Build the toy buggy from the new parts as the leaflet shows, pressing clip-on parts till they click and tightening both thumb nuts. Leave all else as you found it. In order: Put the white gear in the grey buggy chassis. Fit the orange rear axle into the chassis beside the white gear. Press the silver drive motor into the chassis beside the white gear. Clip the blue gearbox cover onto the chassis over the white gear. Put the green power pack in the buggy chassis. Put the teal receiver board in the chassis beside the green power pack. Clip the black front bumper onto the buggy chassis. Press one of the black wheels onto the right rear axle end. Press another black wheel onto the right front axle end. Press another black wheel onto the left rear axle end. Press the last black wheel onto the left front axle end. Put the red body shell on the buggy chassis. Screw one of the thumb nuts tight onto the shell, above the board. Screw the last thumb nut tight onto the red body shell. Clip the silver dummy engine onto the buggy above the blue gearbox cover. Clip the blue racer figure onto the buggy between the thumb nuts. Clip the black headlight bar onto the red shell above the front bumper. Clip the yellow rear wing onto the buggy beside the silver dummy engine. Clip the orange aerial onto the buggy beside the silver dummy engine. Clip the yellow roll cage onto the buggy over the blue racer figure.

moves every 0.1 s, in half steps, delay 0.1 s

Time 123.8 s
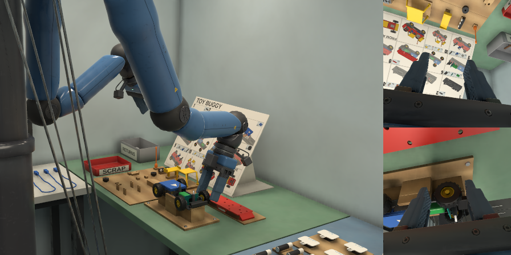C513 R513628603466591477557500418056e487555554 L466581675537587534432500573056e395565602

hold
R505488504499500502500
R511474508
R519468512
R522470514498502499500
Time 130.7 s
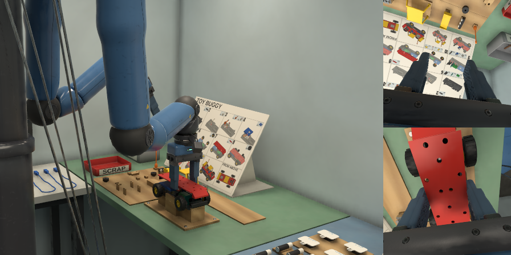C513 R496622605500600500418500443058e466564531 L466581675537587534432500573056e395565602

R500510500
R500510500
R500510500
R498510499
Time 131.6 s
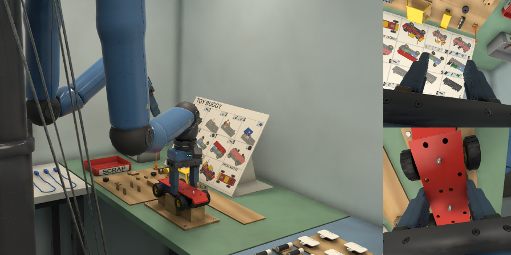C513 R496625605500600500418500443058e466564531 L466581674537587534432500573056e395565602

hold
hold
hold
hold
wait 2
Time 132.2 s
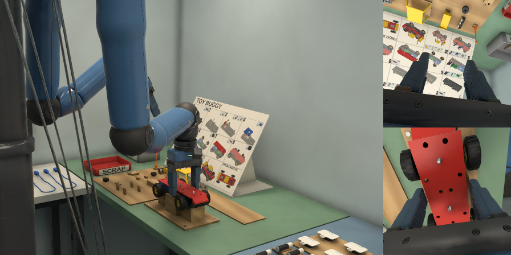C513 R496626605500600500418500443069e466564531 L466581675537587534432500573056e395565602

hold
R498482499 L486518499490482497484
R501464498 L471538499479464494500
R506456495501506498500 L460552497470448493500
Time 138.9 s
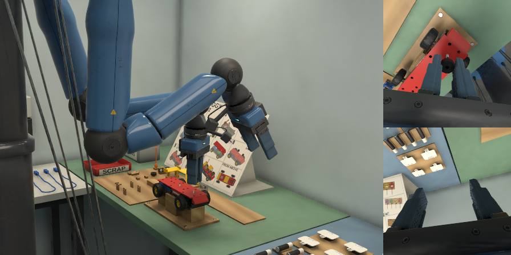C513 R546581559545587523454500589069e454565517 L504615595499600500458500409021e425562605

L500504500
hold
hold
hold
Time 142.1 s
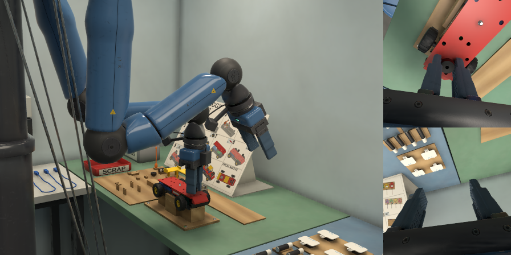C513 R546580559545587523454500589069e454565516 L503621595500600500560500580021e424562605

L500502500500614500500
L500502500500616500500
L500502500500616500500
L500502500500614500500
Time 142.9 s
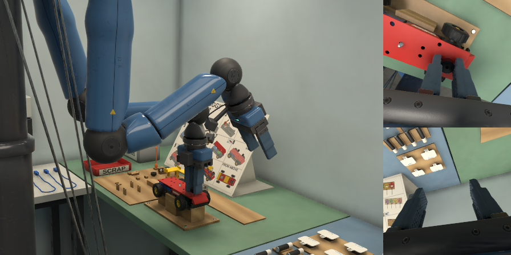C513 R546580559545587523454500589069e454565517 L503621595500600500568500426021e424562605

L500502500500606500500
L500502500500566500500
hold
L500502500500504500500
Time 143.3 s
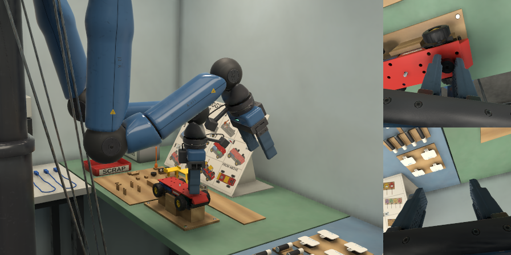C513 R546580559545587523454500589069e454565516 L503621595500600500512500401021e424562605

hold
hold
L500502500500498500510
L500502500500498500509
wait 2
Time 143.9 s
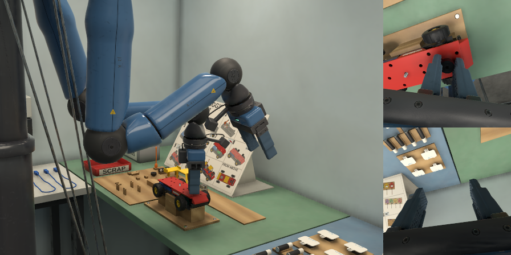C513 R546580559545587523454500589069e454565516 L503621595500600500511500401021e424562605

L500500500500492500500
L500498500500450500500
L500498500500406500500
L500500500500388500500
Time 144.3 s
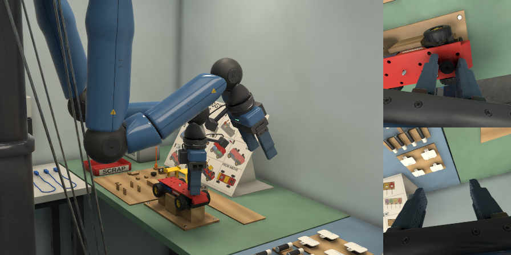C513 R546581559545587523454500589069e454565517 L503622595500600500528500404030e424562605

L500500500500384500500
L500500500500384500500
L500500500500384500500
L500500500500384500500
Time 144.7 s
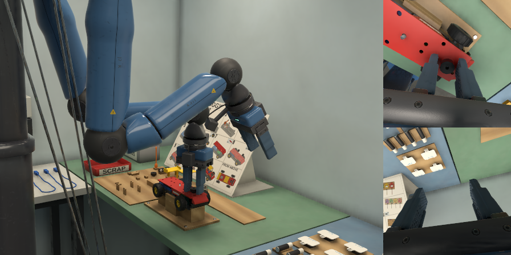C513 R546580559545587523454500589069e454565517 L503622595500600500592500460030e424562605

L500498500500384500500
L500498500500384500500
L500500500500384500500
L500500500500384500500
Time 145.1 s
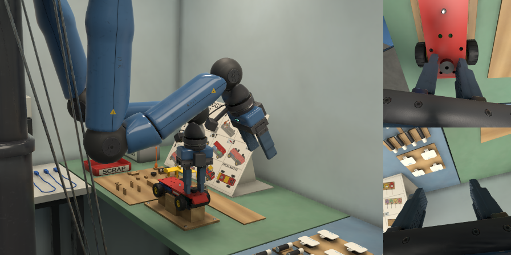C513 R546580559545587523454500589069e454565517 L503622595500600500589500546030e424562605

L500500500500384500500
L500500500500384500500
L498500499499384502500
L498500499499384502500
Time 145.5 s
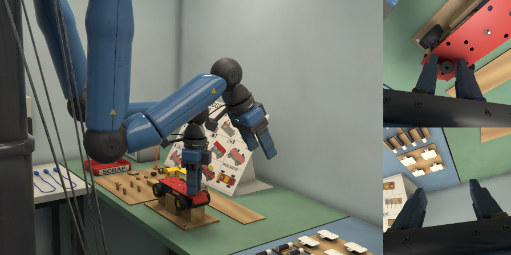C513 R546581559545587523454500589069e454565516 L503622595500600500520500598030e424562605

L500500500500384500500
L500498500500384500500
L500498500500384500500
L500500500500384500500
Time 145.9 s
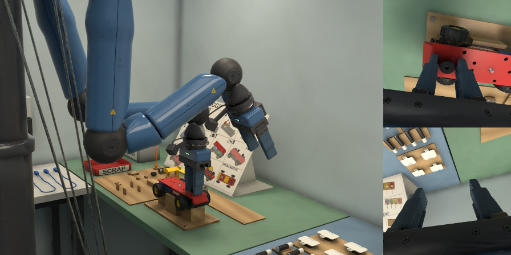C513 R546581559545587523454500589069e454565516 L503622595500600500436500577030e424562605

L500500500500384500500
L500500500500384500500
L500500500500386500500
L500500500500384500500
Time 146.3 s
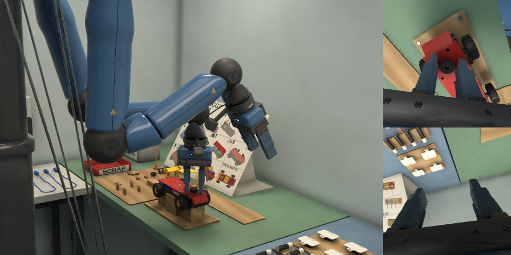C513 R546580559545587523454500589069e454565516 L503622595500600500400500498030e424562605

L500498500500384500500
L500498500500384500500
L500500500500392500470
L500500500500434500500
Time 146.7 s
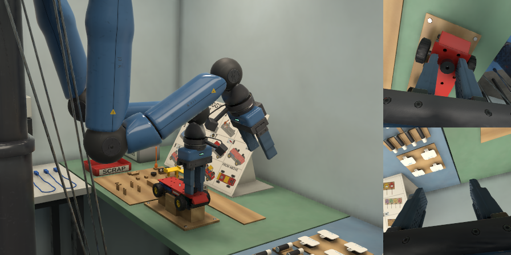C513 R546580559545587523454500589069e454565516 L503622595500600500439500421030e424562605

L500500500501478498500
hold
L500500500500508500500
L500500500500550500500
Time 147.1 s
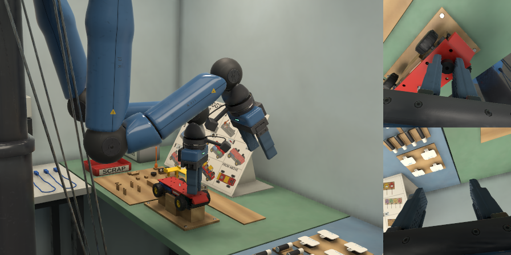C513 R546580559545587523454500589069e454565516 L503622595500600500464500407021e424562605

L500500500500594500500
L499500502500612500500
L499500502500616500500
L500500500501616498500
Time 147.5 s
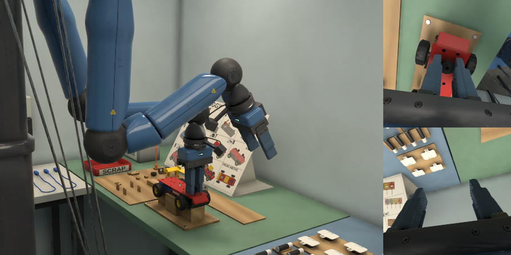C513 R546581559545587523454500589069e454565516 L503622595500600500418500443021e424562605

L500500500501616498500
L500500500500616500500
L500500500500616500500
L500500500500616500500
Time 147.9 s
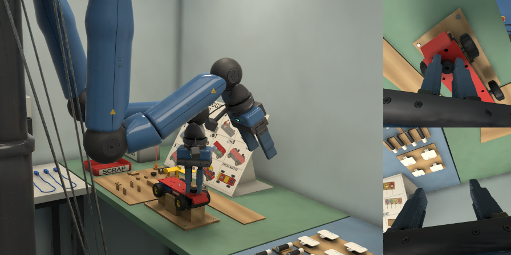C513 R546580559545587523454500589069e454565516 L503622595500600500404500528021e424562605

L500500500500616500500
L500500500498616499500
L500500500498616499500
L500500500500616500500
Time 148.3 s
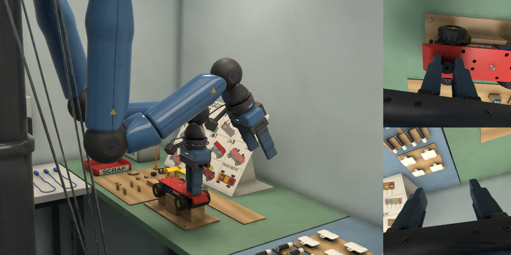C513 R546580559545587523454500589069e454565517 L503622595500600500462500592021e424562605

L500500500500616500500
L500500500500616500500
L500500500500616500500
L500500500500616500500
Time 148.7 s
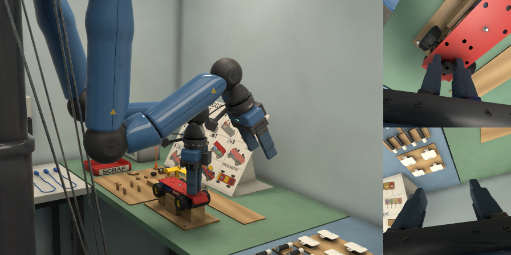C513 R546580559545587523454500589069e454565517 L503622595500600500548500588021e424562605

L500500500500616500500
L500500500500616500500
L500500500500616500500
L498500499500616500500
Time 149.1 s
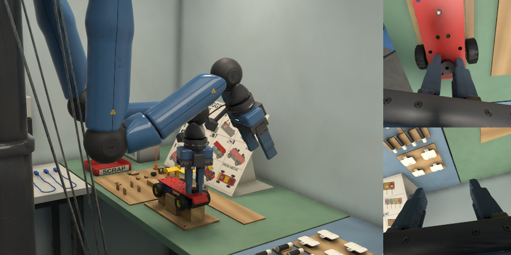C513 R546580559545587523454500589069e454565517 L503622595500600500598500518021e424562605

L498500499500616500500
L500500500500616500500
L500500500500616500500
L500500500500616500500
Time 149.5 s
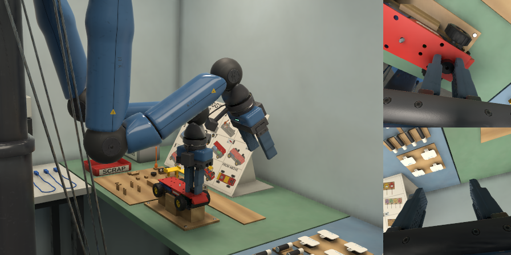C513 R546580559545587523454500589069e454565516 L503622595500600500576500435021e424562605

L500500500500608500500
L500500500500566500500
L500500500500522500500
hold
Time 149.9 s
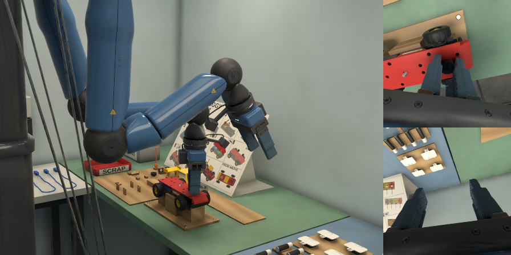C513 R546580559545587523454500589069e454565516 L503622595500600500513500401021e424562605

hold
L500500500500500500510
L500500500500500500509
hold
hold
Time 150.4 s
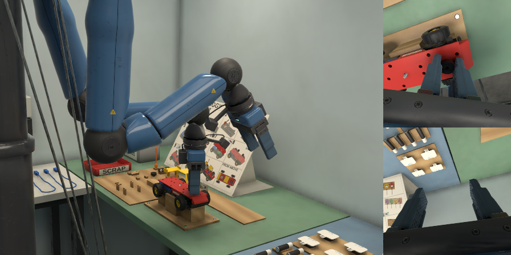C513 R546580559545587523454500589069e454565516 L503622595500600500511500401027e424562605

L500498500500492500500
L500498500500450500500
L500500500500406500500
L500500500500388500500
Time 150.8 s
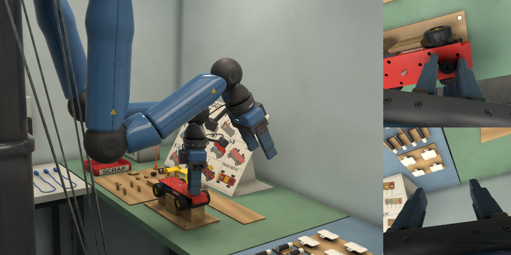C513 R546581559545587523454500589069e454565517 L503622595500600500528500404030e424562605

L500500500500384500500
L500500500500384500500
L497500500500384500500
L497500500500384500500
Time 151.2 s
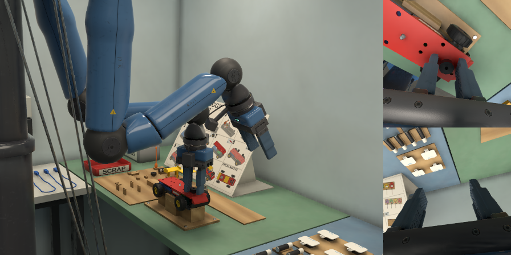C513 R546580559545587523454500589069e454565517 L503622595500600500592500460030e424562605

L500498500500384500500
L500498500500384500500
L500500500500384500500
L500500500500386500500
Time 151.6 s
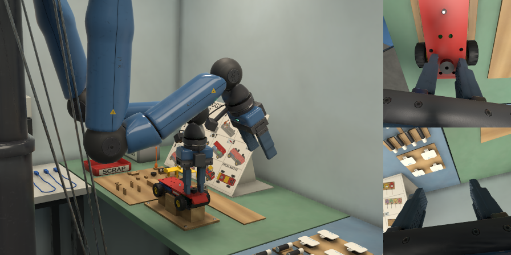C513 R546580559545587523454500589069e454565516 L503622595500600500589500546030e424562605

L500500500500384500500
L500500500500384500500
L500500500500384500500
L500498500500384500500
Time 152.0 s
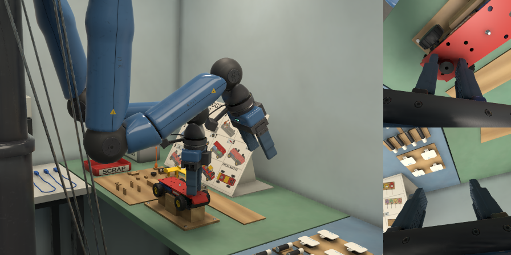C513 R546581559545587523454500589069e454565516 L503622595500600500520500598030e424562605

L500498500498384499500
L500500500498384499500
L500500500500384500500
L500500500500384500500
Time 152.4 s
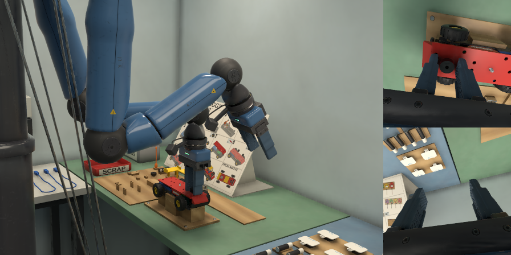C513 R546581559545587523454500589069e454565516 L503622595500600500436500577030e424562605

L498500499500384500500
L498500499500384500500
L500500500498384499500
L500498500498384499500
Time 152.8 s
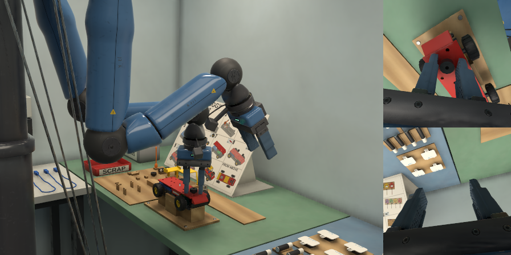C513 R546581559545587523454500589069e454565516 L503622595500600500400500498030e424562605

L500498500500384500500
L500500500500384500500
L500500500500392500470
L500500500500434500500
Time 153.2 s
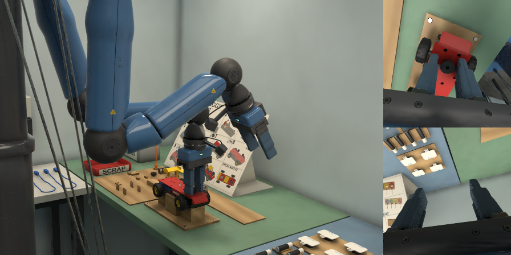C513 R546580559545587523454500589069e454565516 L503622595500600500439500421030e424562605

L500500500500478500500
hold
L500500500500508500500
L500500500500550500500
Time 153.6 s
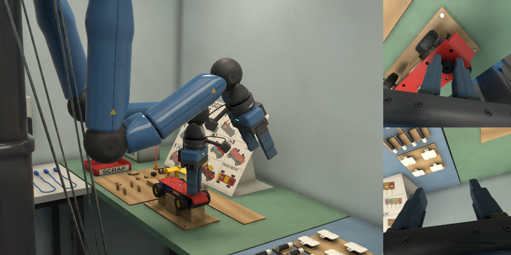C513 R546581559545587523454500589069e454565516 L503622595500600500465500406020e424562605

L500500500500594500500
L500500500500614500500
L500500500500616500500
L500500500500616500500
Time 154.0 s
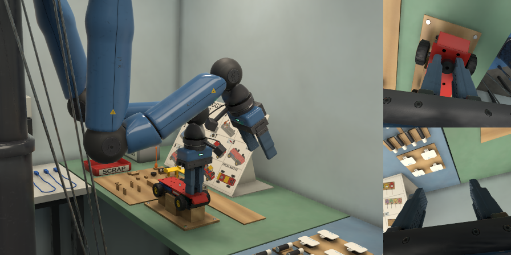C513 R546580559545587523454500589069e454565516 L503622595500600500418500443020e424562605

L500500500500616500500
L500500500500616500500
L500500500500616500500
L500500500500616500500
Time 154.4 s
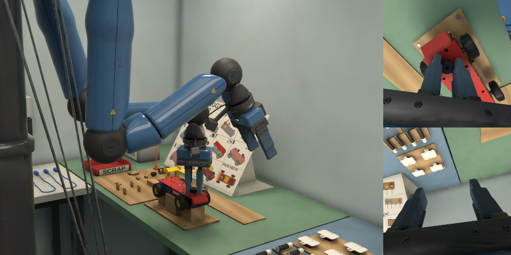C513 R546580559545587523454500589069e454565516 L503622595500600500404500528020e424562605

L500500500500616500500
L500500500500616500500
L500500500500616500500
L500500500500616500500
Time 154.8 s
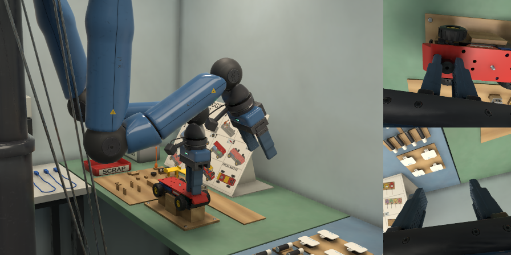C513 R546580559545587523454500589069e454565516 L503622595500600500461500592020e424562605

L500500500500616500500
L500500500500616500500
L500500500500616500500
L500500500500616500500
